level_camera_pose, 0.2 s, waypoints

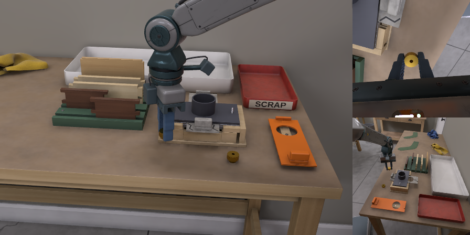R -14 430 743, 0 100 1, 33 1 -95, 25. Camera 496, 1 47 88, 100 -2 0
R496608436500600501533501405025

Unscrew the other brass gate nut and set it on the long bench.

R496616436500600501518501402014
